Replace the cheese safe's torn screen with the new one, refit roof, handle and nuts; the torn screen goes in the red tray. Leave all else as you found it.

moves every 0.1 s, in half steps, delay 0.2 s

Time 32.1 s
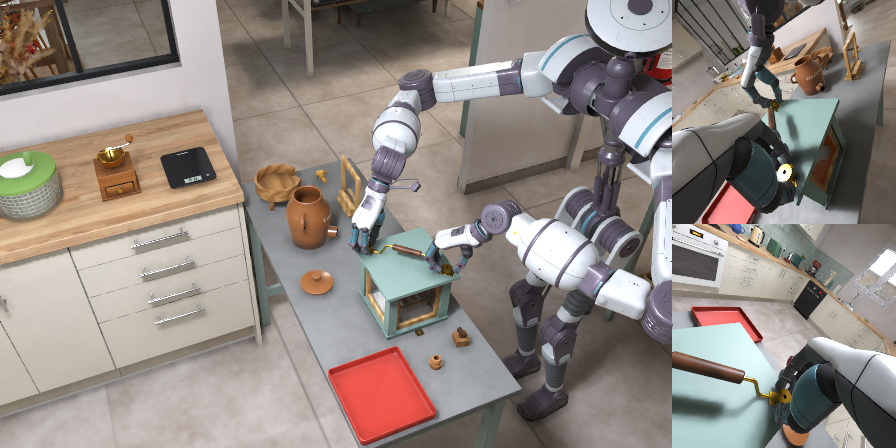C541 R518822594500600501441501420017t522539652i534578654m508577654e565770725 L576823571500600498595499468030t521467652i534416654m508416654e683773484

R500500500500436497500 L499496499504566499500m501499501
R499500499499436499500 L499498501503566500500m501498501e475486503
R500500500499434499500 L497500503501568499500m501497501
R500500500500428497500 L496498501501574499500
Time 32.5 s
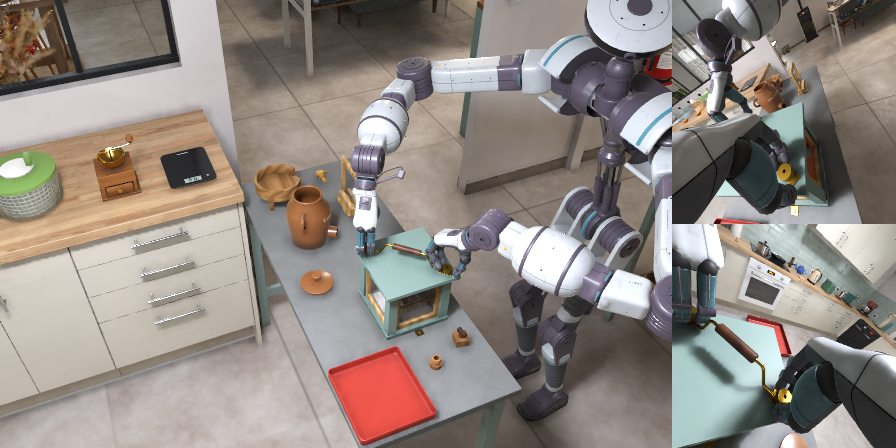C541 R518822594500600501486501401017t521539653i533577654m508577654e562758725 L576823570500600499567499426034t522469653i533414654m509416654e683767482

R499500499501422499500e489512432 L497500500503578497500e442498521
R499500499501416499500 L497500500503584497500e428492527
R501500499501406499500 L496498501501596499500
R503502500503396500500t499521493i500486495 L499500504501604499500
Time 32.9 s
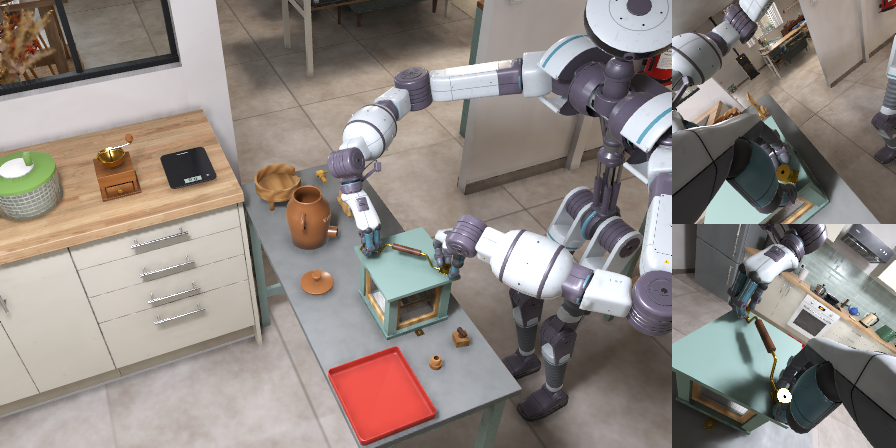C541 R517822594500600500548499412018t524539653i532580655m509576654e559762710 L575823570500600499509499400034t522469653i533414654m509414655e669766486

R507502504504390499500t497521493i501486495m500495498e491480366 L499498507500608497500e396494555
R510502510506386500500t501522493i502484495m500497499e498470364 L501496507500610497500t500497500i500502500m500503500
R508502520508384503500e505470374 L501494507499612499500t500493500i500505500m500507500
R506500528508402503500t506510497i501489498m500499500e508472405 L501494513499596499500i500508501m500501500
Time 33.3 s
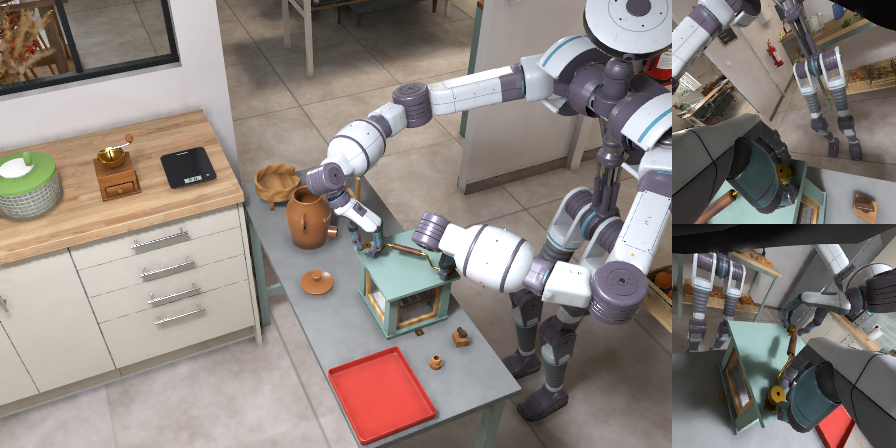C541 R517822590501600497596498472003t518549650i530578654m508568651e557760682 L575823569500600500435501424034t522469653i533415654m509414655e649766497

R497502528507442501500t506499500i501497499m500505501e503478449 L500494514499556499500t500495500i500509500m500500499e453478529
Rt507486503i501505500m501515503e499480484 L494496508499522499500t500499500i500505500e479472510
R489504520507498504500t509480504i502509500m501517503 L496500507499502499500t499498499m500502499e492476500
R491504517504522504500t512482504i501509501m501515503e494494523 L497500506500478500500t500491498i500503499m500506499e510486487
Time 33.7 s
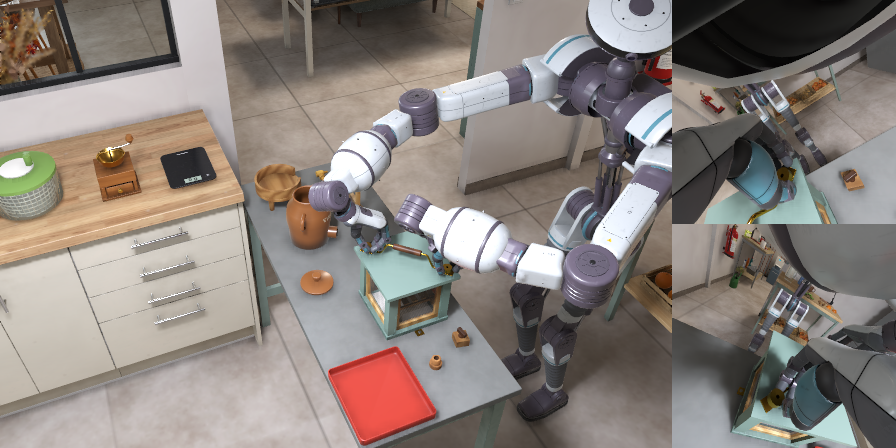C541 R519822591502600498598498519003t511550649i533577654m508570651e559756669 L575822570500600500408500460024t522464654i534424655m509416655e640763503

R499504510503564503500t510489502m500506501e491506565 L500498503500436500500t501485496i499508498m499509498
R500502506501598501500t502497501i500501501 L501498499500404500500t502480494i498511496m499509497
R501504501501608501500t499501500m500502501 L501500499501394501500t502480493i497512495m499507497
R503502497500608500500i500499500m499504502 L501498499503394503500t503479493i497512496
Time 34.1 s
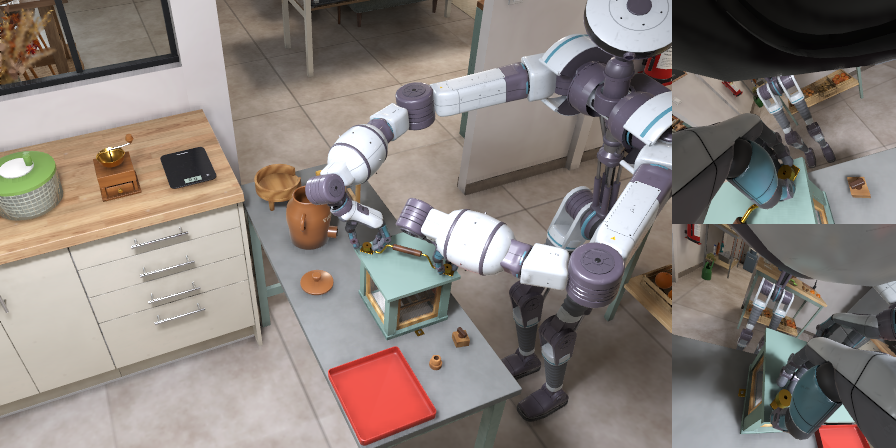C541 R518822594500600501599500487036t523528653i534586655m510583653e557755675 L575823571501600498425500434018t521462653i534423655m509422653e642761501

R501498501499606501500 L503496500503394503500i498513496
R500496503497604503500m499500500e512504629 L503496500501398504500
R497498497497596503500m500499500 L501498499501408504500t504480494
R496502493496588501500e512484586 L501498499503418503500
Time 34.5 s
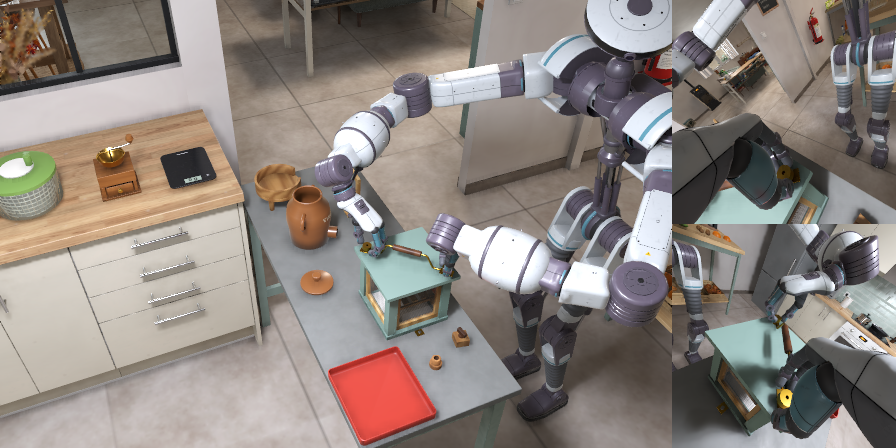C541 R519822595501600503561501421034t522530653i536583654m509587655e558760701 L575823571502600498496498400017t520461653i534424655m508422653e661764489

R500506494496580501500i499502500e512478572 L501498499503424503500
R500502500497572503500 L500496500501432504500
R501496501497566503500 L501496501501438504500
R504502501499562501500 L501498501500438503500e531532497
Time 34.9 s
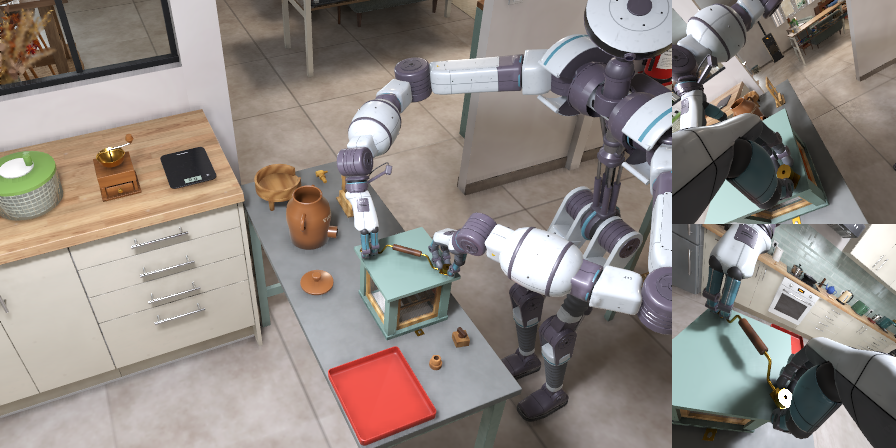C541 R518822594501600501496501400035t522530653i534585654m509585655e560755722 L575823570501600499559499419017t521460653i535423655m508423653e679761481

R501502499499562501500e508518523 L500498500499438501500t506481494i496514495e525564509
R501502499499564501500e513556513 L500500500499436501500e520580517
R500500500500568503500e516574501 L500498500499434501500e508574523
R499496499500572503500t500503500i500498500m500496500e518588485 L500498500499428501500
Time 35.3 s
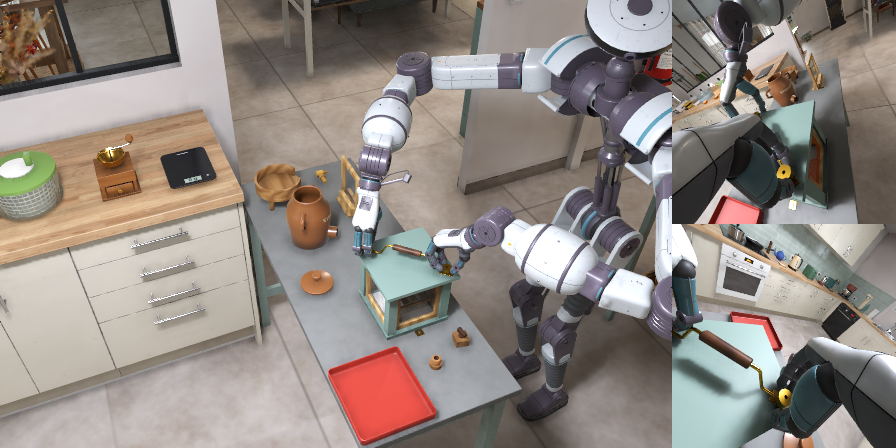C541 R518822594502600501451502413035t522530653i533585654m509585655e562758726 L576823571501600500589499455017t521460653i534423655m508423652e684772483

R497498497500582503500t500507500i500494500m500493500e521604462 L500500500499418501500
R499500499501586504500t500510500i500491500e516586448 L500500500497416503500t503485496i498511497m500504499
R499500499501560504500t500504500i500496500m500494499 L499500499496442501500t502495498i499503499m500502499
R499498499501526504500t500504500i500501500m500499499 L499500499496474499500t501500500i500499500m500500499
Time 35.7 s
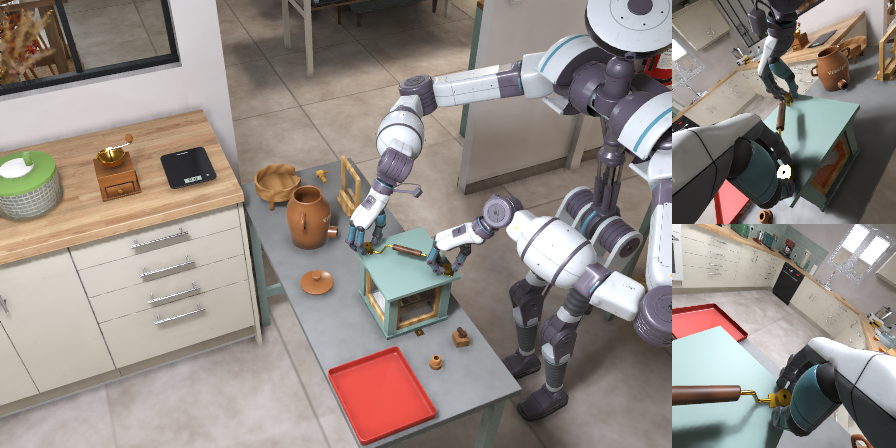C541 R518822594502600500415502448026t522535653i534581654m509581655e565773722 L576822571500600501600500505017t521460653i534423655m508423653e682780487

R500500500501504501500t500503499i500498500m500497499 L499500499497496497500t501500500i500499500m500499500
R500500500501488501500t501514496i499493498m500495498 L501500499499512499500t500499500i500498500m500498500
R500500500501456501500t502520493i499489497m499490496e497478531 L501502499499544499500t500499499i500498500
R500500500500426500500t501516495i499492497m500493497e496456549 L501502499499576499500t500502499i500497500m500497500
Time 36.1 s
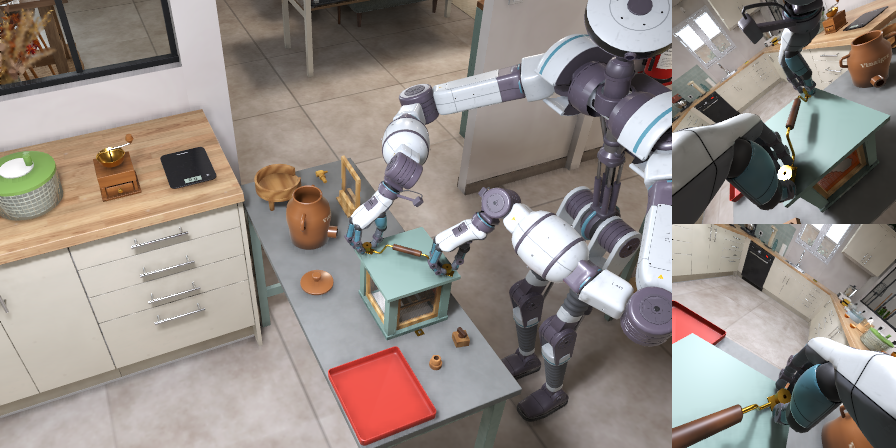C541 R518822594501600500408501461019t522538653i534578655m509578654e566779718 L576822571500600499598500520021t522463653i534421655m508422652e678784490

R500500500499418499500t501517495i499492498m500492497e488430545 L500502497500584500500t500506500i499492500m500493501
R500500500497422497500t502519494i498491497m500491497e483416531 L499502499503576500500t500507500m501494501
R500500500497428497500t502521493i498490497m499490496e483416514 L499500499504572499500t500504501m501496502
R500500500499432499500e486438500 L499498499501570499500i501500500m501499501e492450486
